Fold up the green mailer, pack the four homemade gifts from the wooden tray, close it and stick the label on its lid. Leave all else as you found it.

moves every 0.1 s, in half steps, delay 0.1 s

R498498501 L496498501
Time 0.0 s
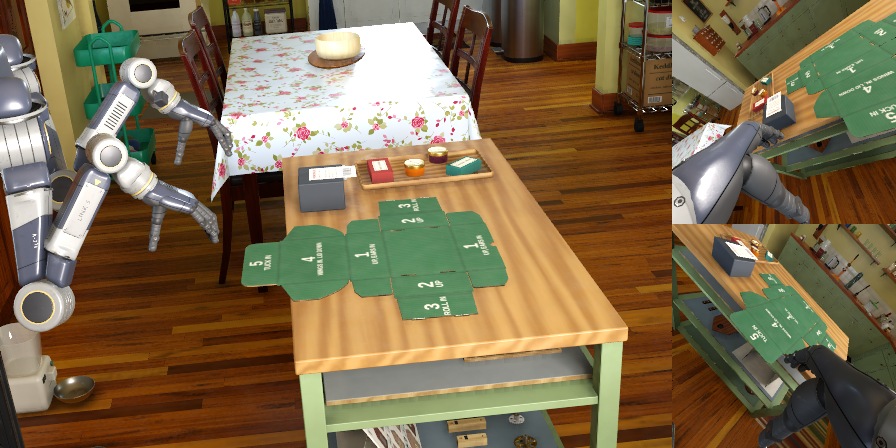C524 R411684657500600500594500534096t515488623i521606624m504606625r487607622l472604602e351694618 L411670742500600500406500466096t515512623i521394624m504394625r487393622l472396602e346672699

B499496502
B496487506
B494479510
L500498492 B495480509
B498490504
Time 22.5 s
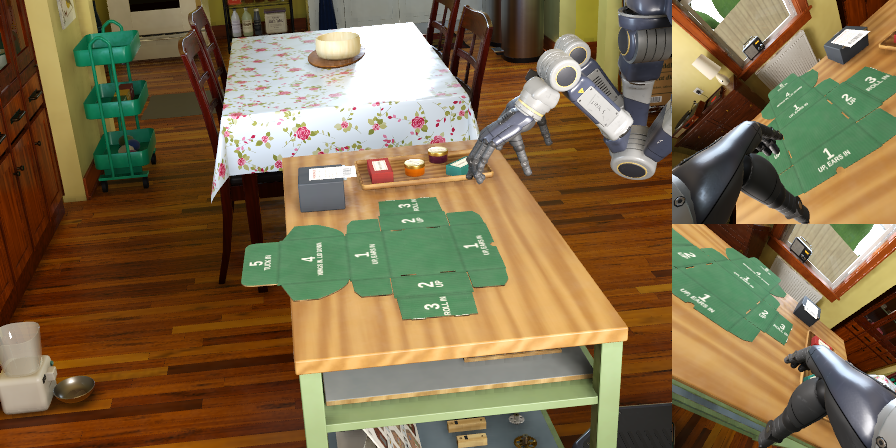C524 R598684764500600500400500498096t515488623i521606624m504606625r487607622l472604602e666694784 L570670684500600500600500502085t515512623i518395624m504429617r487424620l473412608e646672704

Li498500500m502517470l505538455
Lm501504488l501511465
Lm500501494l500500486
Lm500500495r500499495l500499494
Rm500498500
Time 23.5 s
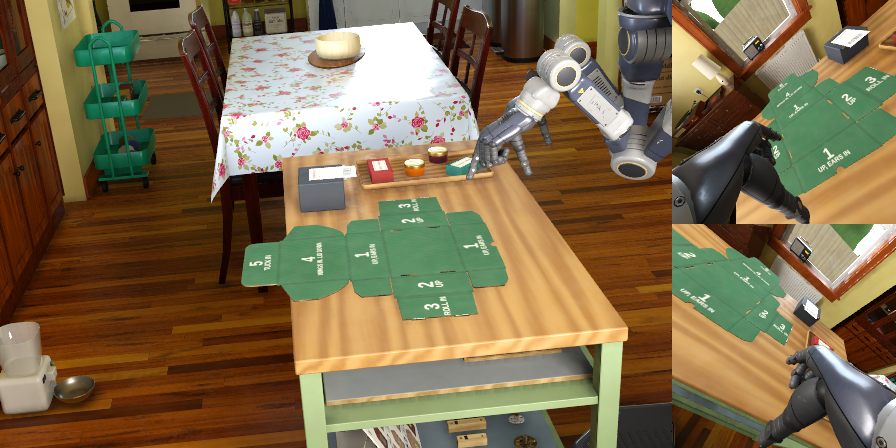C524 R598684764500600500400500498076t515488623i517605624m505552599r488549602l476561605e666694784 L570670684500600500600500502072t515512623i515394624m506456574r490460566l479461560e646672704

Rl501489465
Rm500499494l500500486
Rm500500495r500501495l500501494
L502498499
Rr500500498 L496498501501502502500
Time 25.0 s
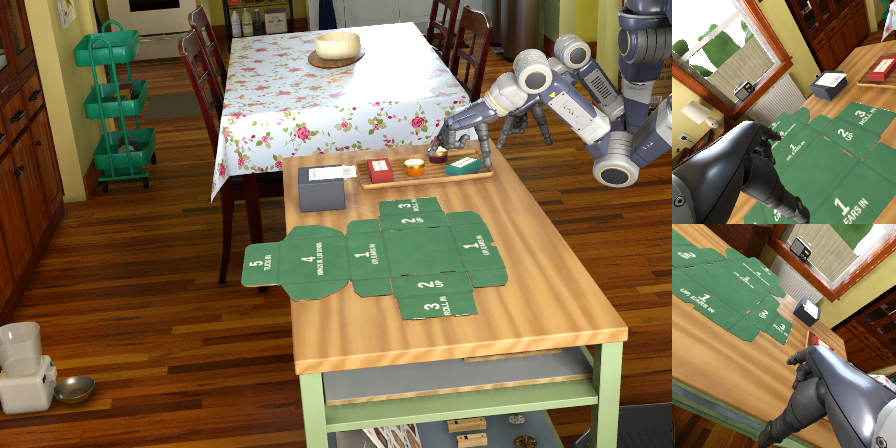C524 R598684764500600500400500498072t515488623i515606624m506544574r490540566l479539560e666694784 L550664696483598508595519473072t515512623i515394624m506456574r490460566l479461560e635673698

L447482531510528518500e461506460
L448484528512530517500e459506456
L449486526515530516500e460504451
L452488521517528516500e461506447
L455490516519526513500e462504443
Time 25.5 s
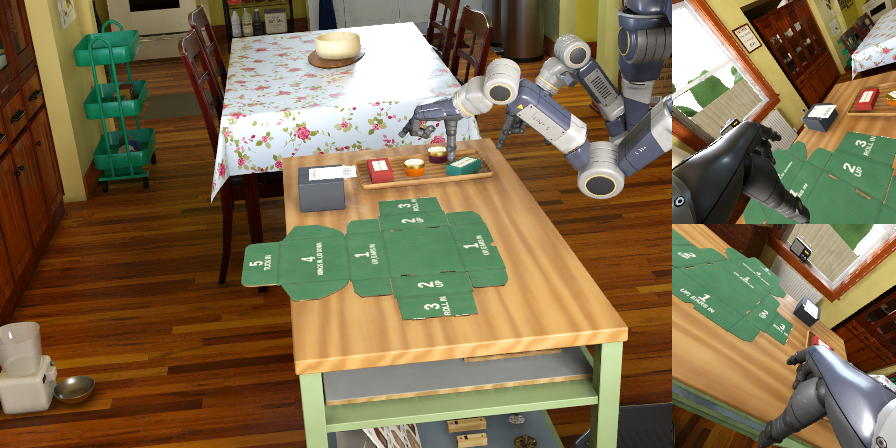C524 R598684764500600500400500498072t515488623i515606624m506544574r490540566l479539560e666694784 L534659705473593524580536452072t515512623i515394624m506456574r490460566l479461560e623674687

L458490513521526513500e463502438
L459490510520526511500e465498433
L462494505521524508500e466496429
L465498496521520506500e469494426
L466506483521516502500e472492423
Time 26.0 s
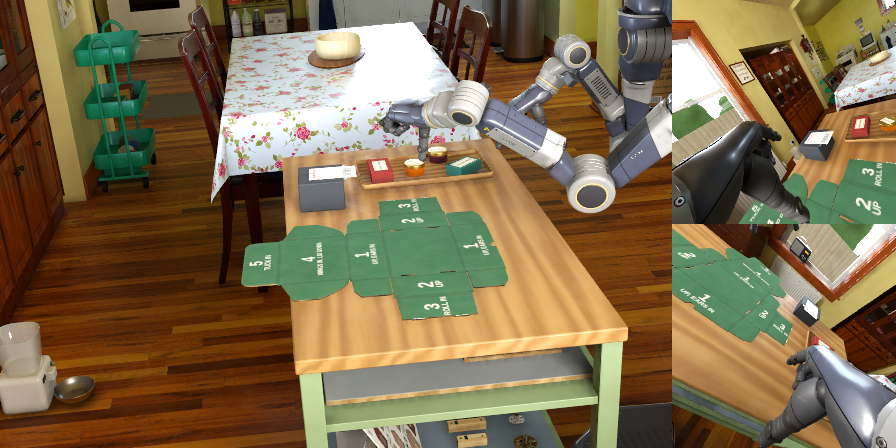C524 R598684764500600500400500498072t515488623i515606624m506544574r490540566l479539560e666694783 L522657709473584547563552443072t515512623i515394624m506456574r490460566l479461560e613674670

L463512474520512498500e474488420
L465520469514510498500e474482422
L471528473501508498500e477474432
L477532480491508497500e478466442
L482538480484506494500e478462448
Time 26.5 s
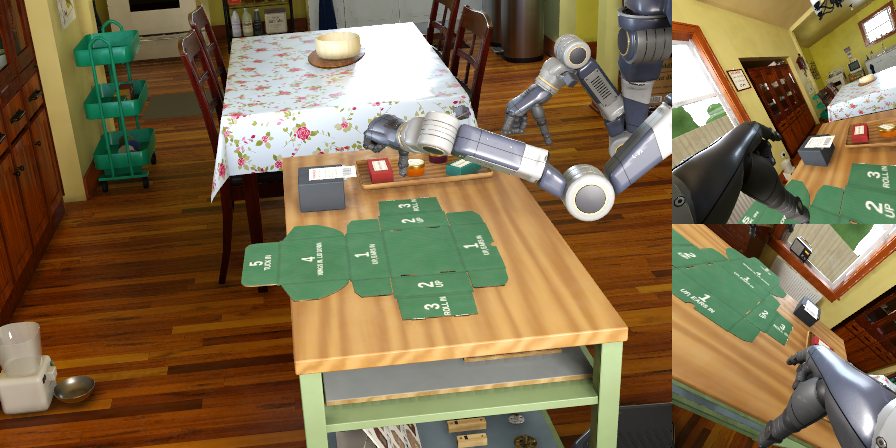C524 R598684764500600500400500498072t515488623i515606624m506544574r490540566l479539560e666694784 L513663703481580556558556441072t515512623i515394624m506456574r490460566l479461560e606669649

L483542470480502496500e482464453
L480546456478500496500e484462455
L480548441477498494500e487460456
L478546427479494494500e489460457
L480542420481492493500e492462461
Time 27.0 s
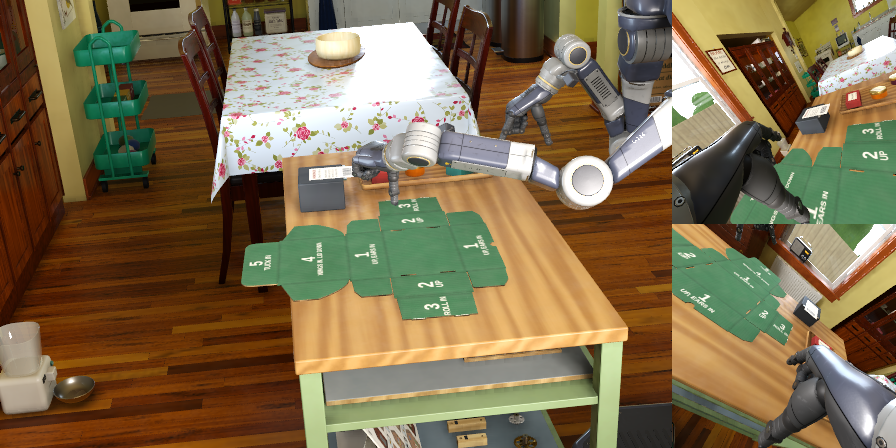C524 R598684764500600500400500498072t515488623i515606624m506544574r490540566l479539560e666694784 L507676691486591540560540431072t515512623i515394624m506456574r490460566l479461560e601659635

L482538413482490495500e493464462
L484532411482488495500e496466468
L486528412482488495500e498468473
L491524415484488496500e498472473
L492518419487488498500e501476475
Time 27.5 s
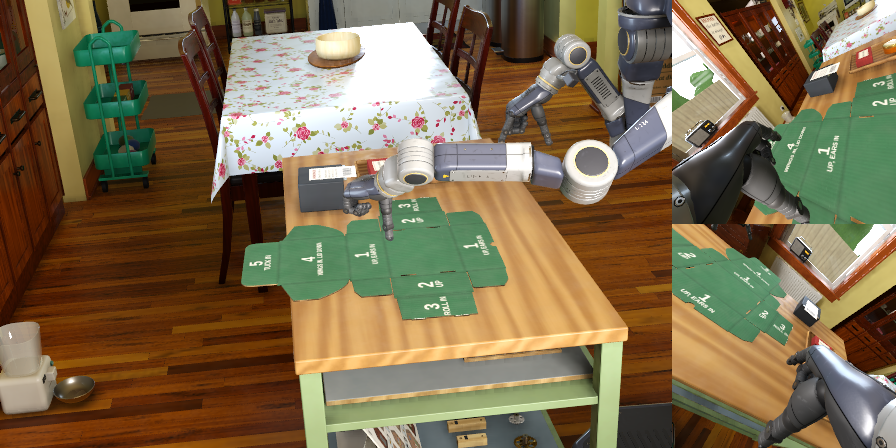C524 R598684764500600500400500498072t515488623i515606624m506544574r490540566l479539560e666694783 L502686667488597522569524432072t515512623i515394624m506456574r490460566l479461560e600650625

L494512426487490498500e499476482
L497510436489492499500e498482486
L499504448491492498500e499484490
L501504462493494498500e499488496
L501500477e498490501
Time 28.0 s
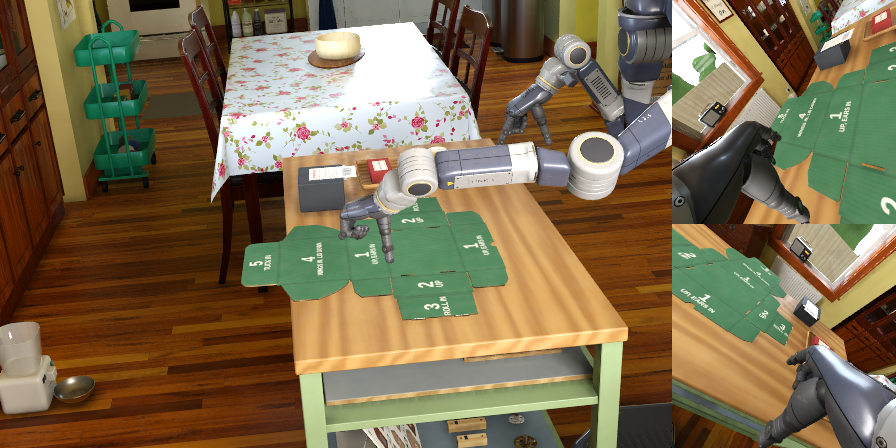C524 R598684764500600500400500498072t515488623i515606624m506544574r490540566l479539560e666694784 L500690648488599511575516436072t515512623i515394624m506456574r490460566l479461560e601645619

L501498489498498501500
hold
hold
L504500501
hold
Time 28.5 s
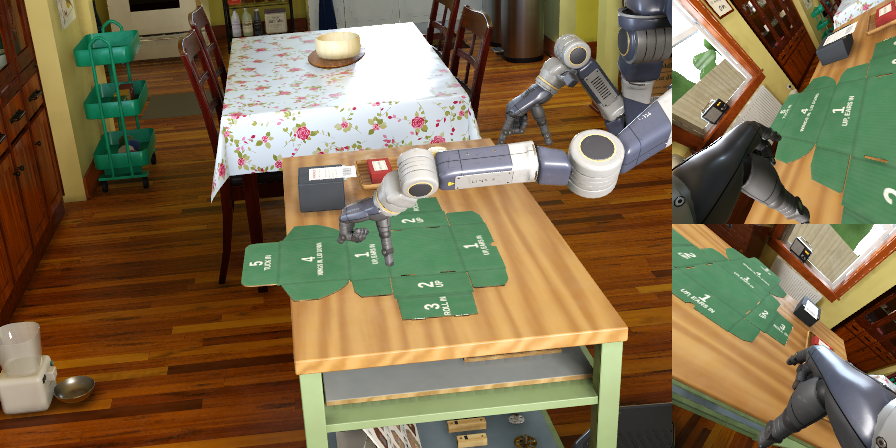C524 R598684764500600500400500498072t515488623i515606624m506544574r490540566l479539560e666694784 L500690646488599510576515437072t515512623i515394624m506456574r490460566l479461560e601644618

R482500497500496500500t500508502i500492502 L504500501t500492502i500508502
R450500492500488500500t500512501i500489501 L502502501t500488502i500511502
R404500485500480500500t500512501i500488501 L502508501t500488501i500512501
R355502475499470502500t500510498i500489494e392442570 L503514503501500502500t500490498i500511494
R332502469499464504500t500509493i500488487e380434553 L503518503t500491493i500510490
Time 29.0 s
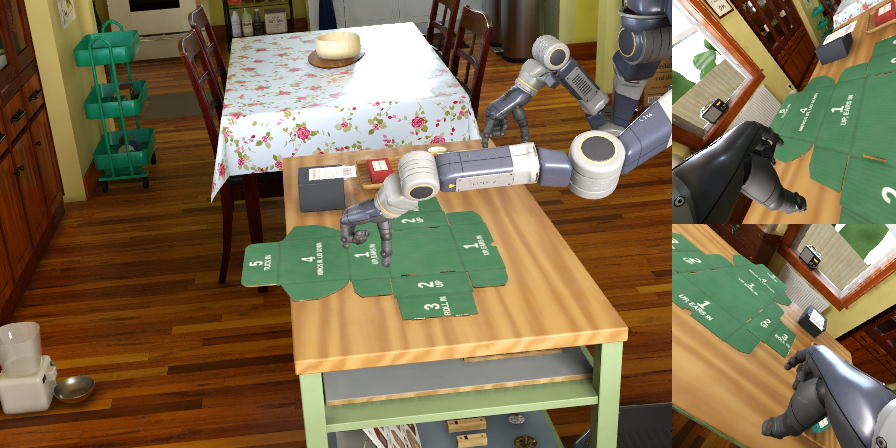C524 R582684762501600500401501486053t515500625i515592625m506544574r490540566l479539560e657689792 L500691646488599510576516437053t515500625i515408626m506456574r490460566l479461560e601644619

R332500469497464505500t500511486i500494492e383434527 L503518503t500490487i500507491
R345500470497466505500t500503494i500497493e394440507 L505518503t500496493i500504492
R356502473498468507500t500503493i500498495e403442492 L505516503501500502500t500497493i500503493
R367504473498472509500t500503498i500497498e412446479 L505516503t500497497i500502498
R376504477497474509500t500507496i500495499m500500498r500500498l500501498 L505516503t500493496i500504500m500500498r500500498l500499498
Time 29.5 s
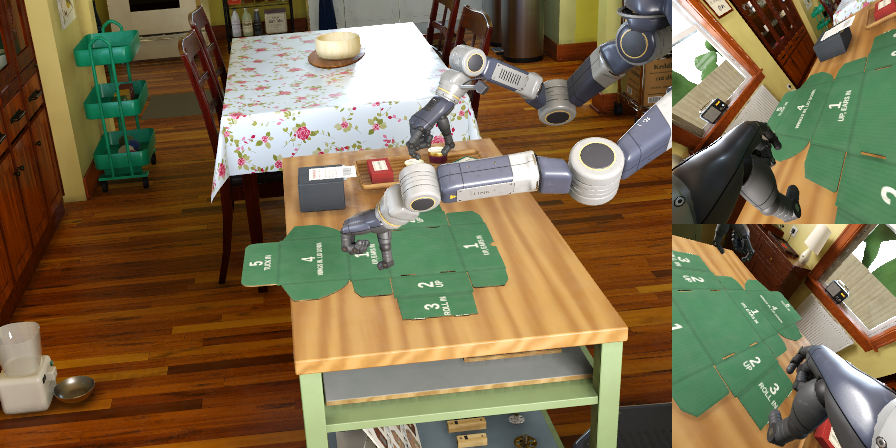C524 R538685753499600498411498455036t516511613i516581612m506544574r490540566l479539560e625671799 L500697647487599510576517437036t516489613i516419611m506456574r490460566l479461560e602647619

R387508478496476507500t500501499i500499500m501500500r500500499l500501500 L506518505t500499497i500500499m500500499r499500500l500499500
R398508481496478507500t500502500i500497499m500500499r500500499l501500499 L506516505501500502500m500500501r500500501
R413510480498480509500t500504500i501496499m500500497r500500497l501500497 L505516503m500500501r500500501
R424512483498484509500l501500497 L505516503
R437512484496486507500t500497498i500504499m500500502r500500502l500500502 L506516505
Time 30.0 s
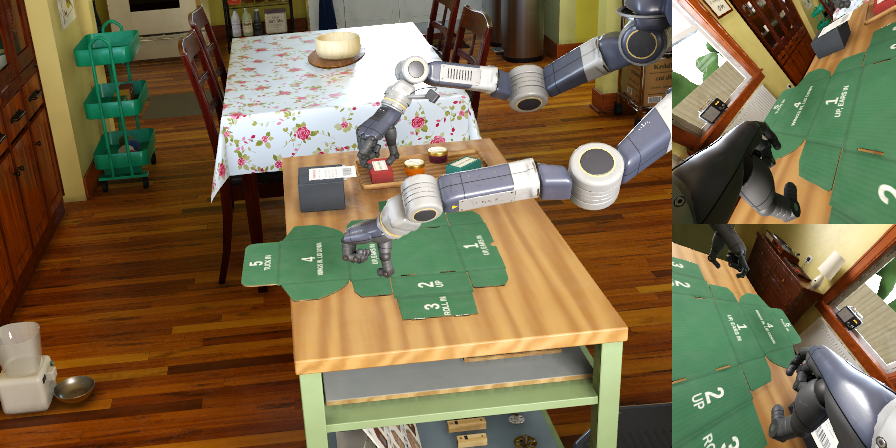C524 R509687746494600494423492437027t515517611i516575611m506544572r490540563l479539557e605658788 L500702648486598510576517437034t516487609i516420610m506457574r490460566l478460560e603650620

R448514487496488507500r500500502l500500502 L506512505499500502500
R463516488496492507500i499505500r500500502 L505506503
R477518486496494507500r500500501l500500501
R488526487497496509500
R498542488498500509500
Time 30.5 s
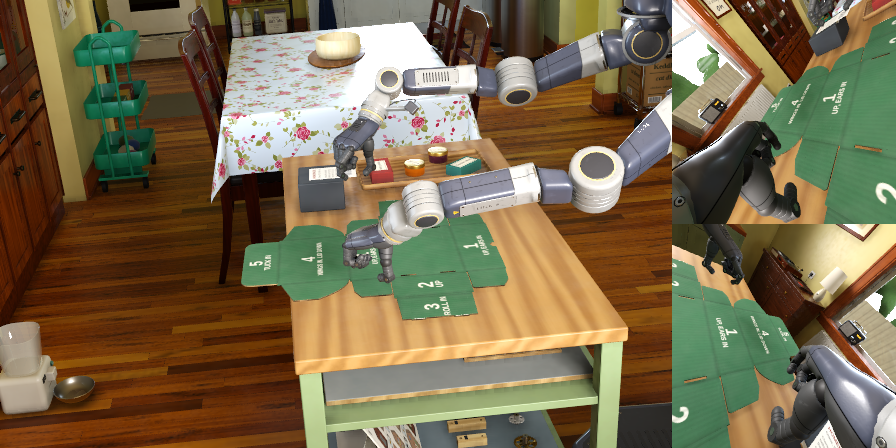C524 R497692742489599489429485431034t515513609i515580611m506544574r490540566l479539559e596649775 L500705648485598510576518437034t516487609i516419610m506456574r490460566l478460560e603652621

R503552491500500508500
R505548494500500506500
R505536496499500504500
R505522496499500504500
R506508498
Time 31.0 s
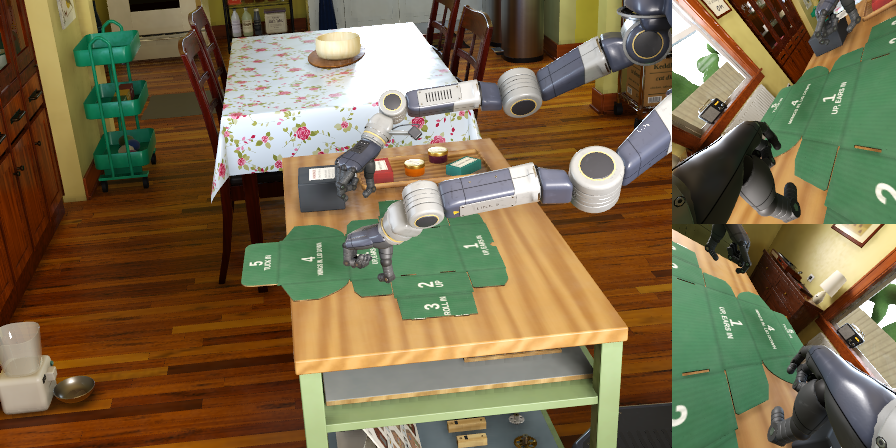C524 R496704740483598489430480431034t516513609i515580611m506544574r490540566l479539560e598655772 L500705648485598510576518437034t516487609i516419610m506456574r490460566l478460560e603652621

hold
R504498501
hold
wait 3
R508496500 L509496502
R509494502
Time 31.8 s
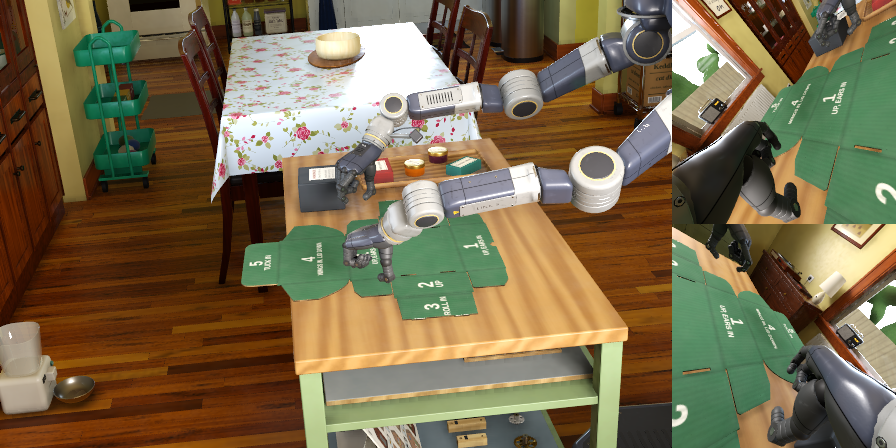C524 R496705740483598489431480431034t516513609i515580611m506544574r490540566l479539560e598656772 L500705648485598510576518437034t516487609i516419610m506456574r490460566l478460560e603652621

R507496502
hold
hold
R505524496501500502500 L504522505501500504500
R507546494500500506500 L504544507500502508500
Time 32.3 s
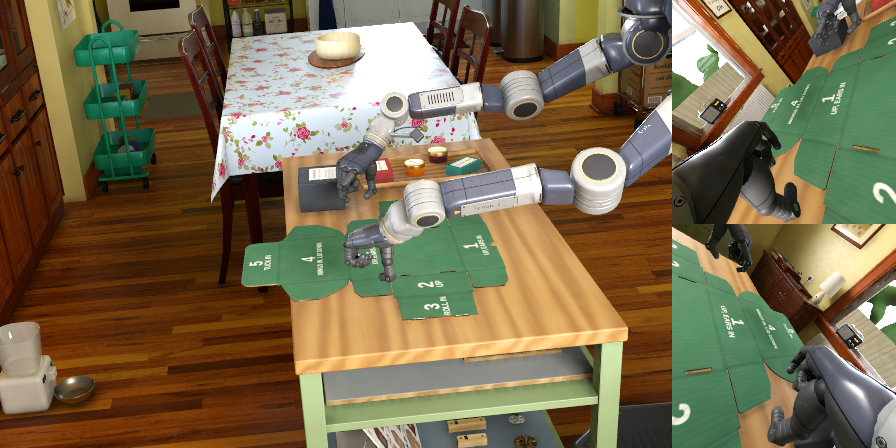C524 R497705740482598489431479431034t515513609i515580611m506544574r490540566l479539560e599657773 L501705648484598510576518437034t516487609i516419610m506456574r490460566l478460560e604652620

R505546494500502506500 L504546507498502509500
R503530497500500506500 L504532505500500506500
R506520498499500504500 L505520503499498504500
R506512500499500504500 L504512501
R506504498 L504504501501500502500
